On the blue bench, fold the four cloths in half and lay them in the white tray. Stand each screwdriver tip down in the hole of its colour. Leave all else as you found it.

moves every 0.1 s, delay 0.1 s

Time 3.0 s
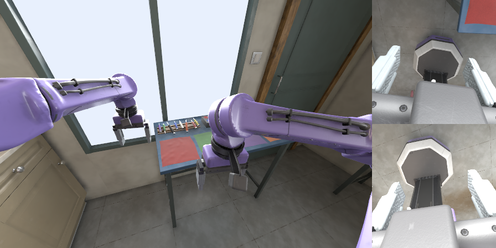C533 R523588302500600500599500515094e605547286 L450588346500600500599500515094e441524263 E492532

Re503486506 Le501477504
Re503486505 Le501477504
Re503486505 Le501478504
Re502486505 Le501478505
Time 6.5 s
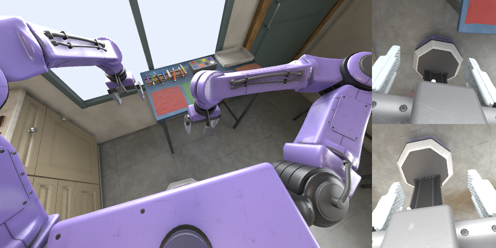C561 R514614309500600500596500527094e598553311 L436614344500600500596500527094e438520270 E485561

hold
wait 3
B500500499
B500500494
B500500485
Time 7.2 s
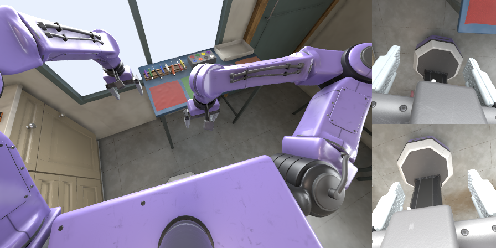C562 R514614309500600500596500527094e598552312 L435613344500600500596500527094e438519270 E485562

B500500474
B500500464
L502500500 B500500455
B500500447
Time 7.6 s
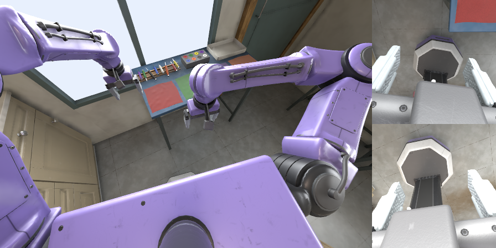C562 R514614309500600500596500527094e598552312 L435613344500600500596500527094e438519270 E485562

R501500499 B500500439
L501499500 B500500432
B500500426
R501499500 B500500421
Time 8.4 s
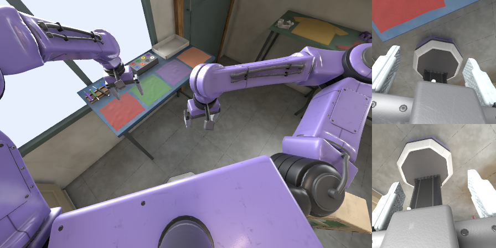C562 R514613309500600500596500527094e598552312 L436614344500600500596500527094e438519270 E485562

B500500418
B500500422
B500500426
B500500432
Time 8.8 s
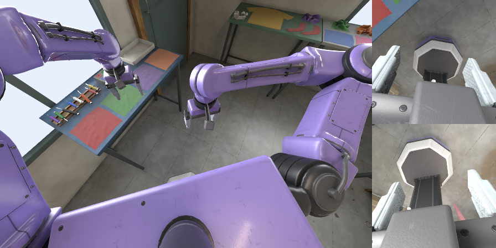C562 R514613309500600500596500527094e598552312 L436614344500600500596500527094e438519270 E485562

B500500439
B500500447
B500500455
B500500464
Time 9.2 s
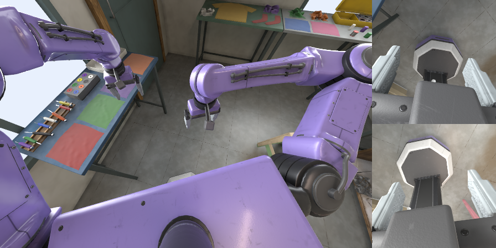C562 R514613309500600500596500527094e598552312 L436613344500600500596500527094e438519270 E485562

R499500500 L498500499 B500500474
B500500485
R498500500
B504500499
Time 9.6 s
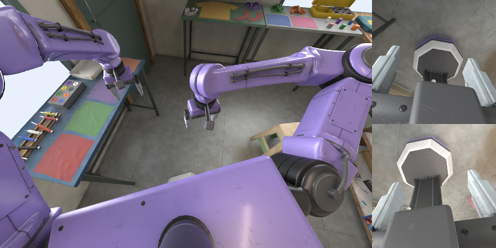C562 R514613309500600500596500527094e598552312 L435614344500600500596500527094e437519270 E485562

B511500500
L499500501 B519500500
B526500500
B533500500
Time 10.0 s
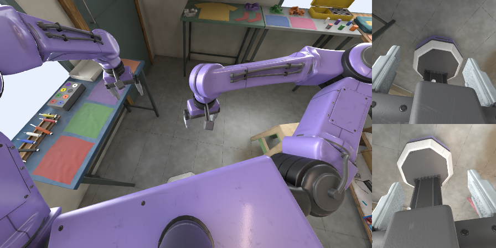C562 R514613310500600500596500527094e598552313 L435613344500600501596500527094e437519271 E485562

B540500500
B546500500
B551500499
B557500499
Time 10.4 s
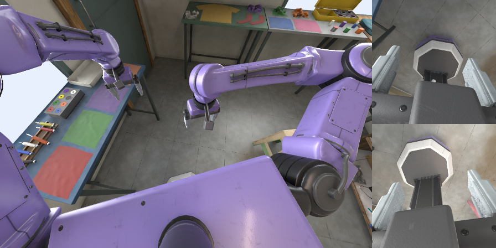C562 R514613310500600500596500527094e598552312 L435613344500600500596500527094e437519270 E485562

B562500499
B566500499
B568500498
B571500498
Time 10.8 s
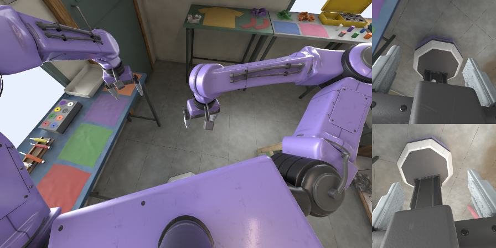C562 R514613309500600500596500527094e598552312 L435613344500600500596500527094e437519270 E485562

B574500498
B576500499
B576500499
B576500499
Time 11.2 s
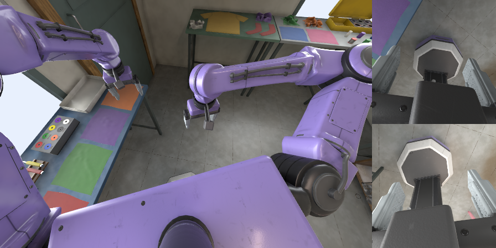C562 R514613310500600500596500527094e598552312 L435613344500600500596500527094e437519270 E485562

B575500498
B573500498
B571500499
B568500499
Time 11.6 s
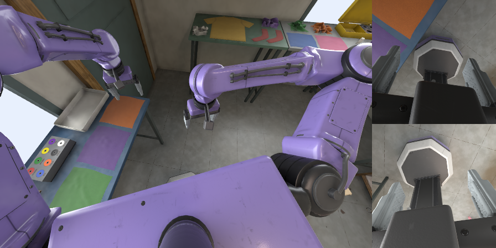C562 R514613309500600500596500527094e598552312 L435613344500600500596500527094e438519270 E485562

B565500499
B561500499
B556500499
B550500499
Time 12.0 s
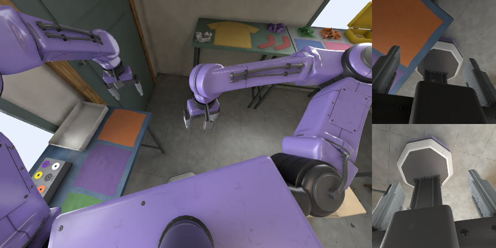C562 R514614309500600500596500527094e598552312 L435614344500600500596500527094e438519269 E485562

B544500499
B538500499
B532500499
B525500500
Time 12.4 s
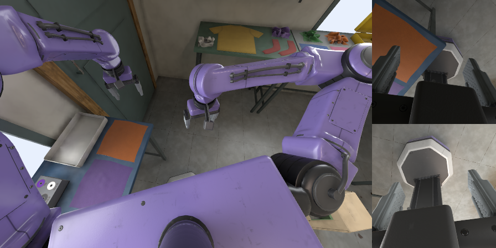C562 R514614309500600500596500527094e598552311 L435614344500600500596500527094e438519269 E485562

B517500500
B510500500
B504500501
B500500508
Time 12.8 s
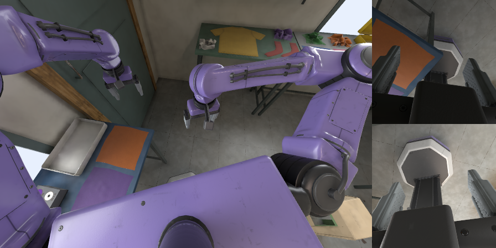C562 R514614309500600500596500527094e598552311 L435614344500600500596500527094e438519269 E485562

B499500519
B500500532
R498500500 B500500542
L498501500 B500500552
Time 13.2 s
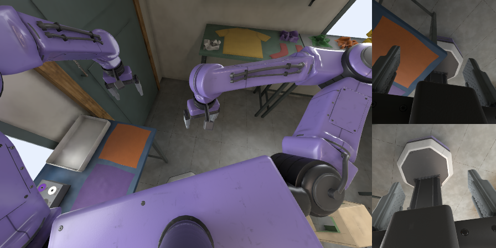C562 R514613310500600500596500527094e597552312 L435613344500600500596500527094e437519270 E485562

L498500499 B500500560
B500500567
B500500573
R499500500 B500500578
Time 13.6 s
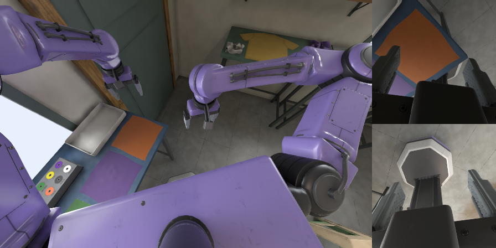C562 R514613309500600500596500527094e598552312 L435613344500600500596500527094e437519270 E485562

L499500500 B500500582
B500500583
B500500583
B500500581
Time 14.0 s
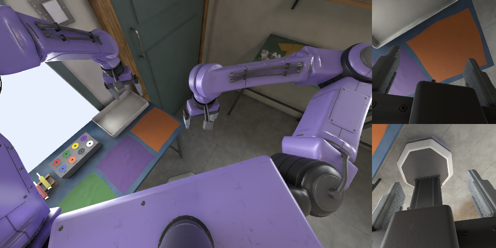C562 R514614309500600500596500527094e598552312 L435613344500600500596500527094e437519269 E485562

B500500578
B500500572
B500500566
B500500558
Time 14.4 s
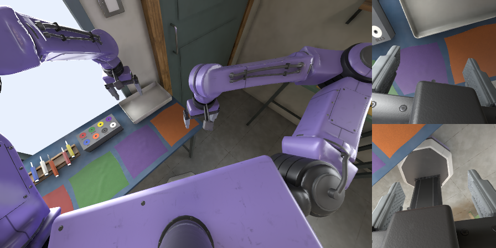C562 R514614309500600500596500527094e598552312 L435613344500600500596500527094e437519269 E485562

B500500549
L501500500 B500500539
L502500500 B500500528
R501500500 B500500517
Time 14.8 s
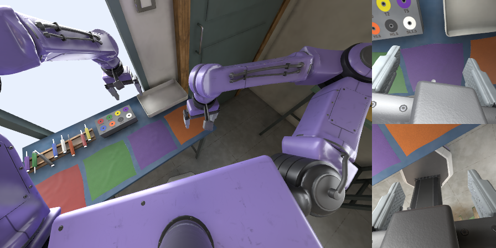C562 R514613309500600500596500527094e598552312 L435613344500600500596500527094e437519270 E485562

R502500500 L502499501
L502499501
hold
hold
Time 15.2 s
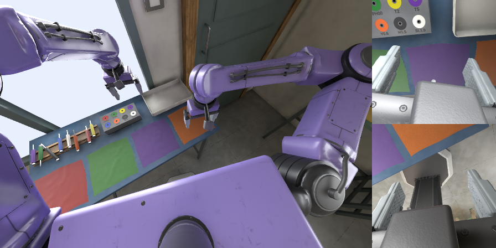C562 R514614309500600500596500527094e598552312 L435613344500600500596500527094e438519270 E485562

hold
hold
E504498
E522486
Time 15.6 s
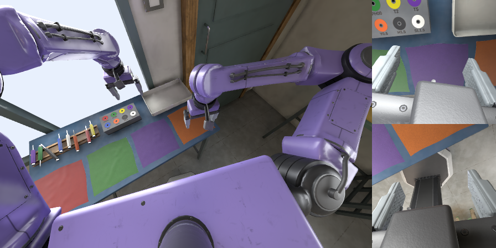C562 R514614309500600500596500527094e598552312 L435613344500600500596500527094e438519270 E485562

E546470
E561459
E555463
hold
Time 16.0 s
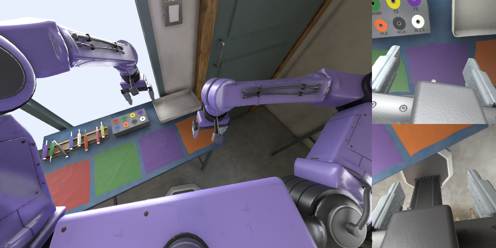C557 R525615306500600500599500513094e608554296 L452615351500600500599500513094e443521277 E493557

hold
hold
hold
hold
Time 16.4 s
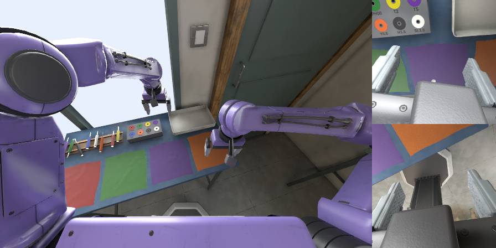C552 R534617301500600500600500501094e615556282 L467617355500600500600500501094e449523283 E500552

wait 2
R503500504500496500500 L506500496500503500500
R505500509500492500496 L513500492500506500496
R509500516500487500500 L522500487500509500500
R511501520500484500492 L527500484500511500497
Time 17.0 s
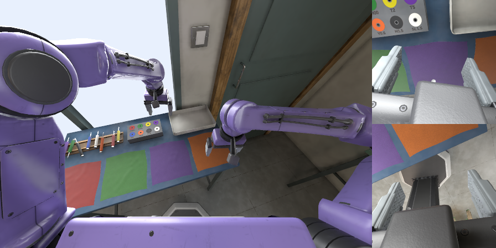C552 R535617303500600500600500507090e616556281 L470617354500600500600500497090e450522282 E500552

R513501523500481500500 L531501481500513500500
R513502523500480500497 L531502480500515500497
R512502523500479500500e504512500 L531503480500515500500
R511503522501479500497e504513500 L530503481500515500496
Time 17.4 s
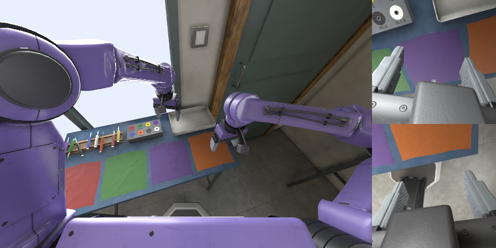C552 R539617311500600500596500530083e617559281 L480617347500600501598500480084e454520279 E500552

R511504522501479500500 L529504482499515500500
R511504521501479500497 L528504483499515500497e504501499
R511505520500480500500 L526505484500515500500e502501500
R510505519500479500497 L525506484500515499497
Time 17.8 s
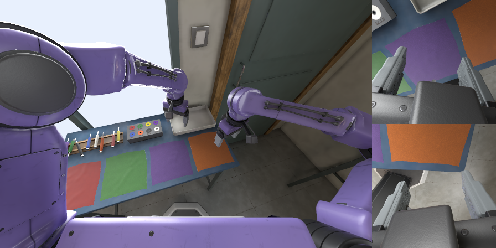C552 R543619319500600500585500553077e618563281 L491619341499600500593501463077e457520278 E500552

R509506518500479500500 L524507485500515499500e501502502
R509507517501479499497 L523507485500515500497e499504505
R509508516501480499500 L522507487500515500500
R508509515501479500497 L521508487500515500497
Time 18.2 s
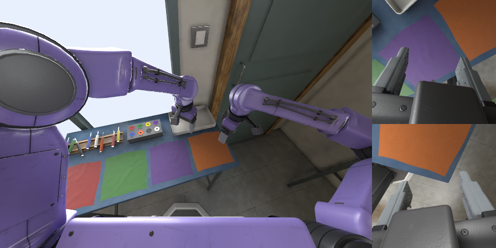C552 R546621325500600500568500573071e618566282 L499621336500600500584501446071e457521278 E500552

R508509514500479500500 L519509488500515500500
R507510513500479500497 L518510489500515500497
R507510512500479500500e500512502 L517511490500515500500
R506511511500479500496 L515511491499515499497
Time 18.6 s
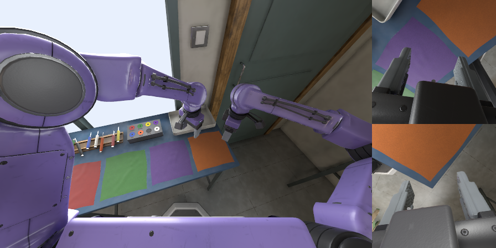C552 R549624330500600500547500588065e618569282 L506624332499600501573501431065e459522280 E500552

R505512510501479500500 L514512491500515499500
R505513510501480500497 L512513492500515500496
R504513508501479500500 L511514492500515500500e500511508
R504513507500479500497 L510514494500515500497e495513512
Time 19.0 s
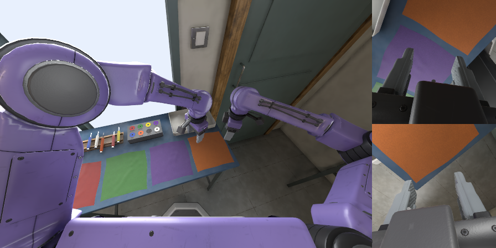C552 R551630334500600500523500597058e618574283 L511629329500600500559500419058e461525282 E500552

R503515506500479500500 L508515495500515500500e495513513
R502516506500479500497 L507515496500515500497
R502517504500479500500 L505517497500515500500
R502518503500480500500 L504518497500515500500
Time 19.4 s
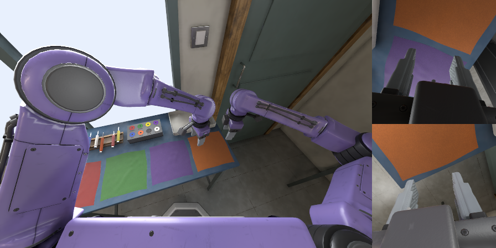C552 R552634336500600500496500600052e618577283 L514634327500600500543500410052e460529286 E500552

R501519502501482500500 L503520498500513500500
R500524501501485500500 L501524499500511500500
R500533500501491500500e499517499 L500533500e501521515
R500541500500496500497e498520500 L500541500500503500497e499529520
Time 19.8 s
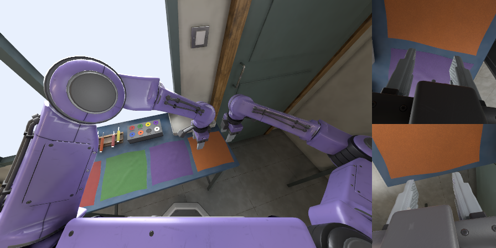C552 R552642337500600500475500597052e617580284 L515642326500600500528500404052e461533289 E500552

R500541500500499500497e497519500 L500541500500501499497e497530520
R500533500e497514500 L500534500e500524514
R500520499 L500520500e501513506
Le502505502
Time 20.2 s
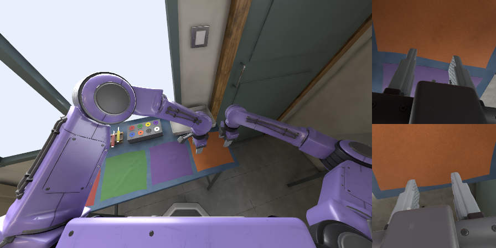C552 R552655337500600500473500596049e616587283 L515655326500600499526499403049e461543295 E500552

hold
hold
hold
R500505500 L500505500e499504502
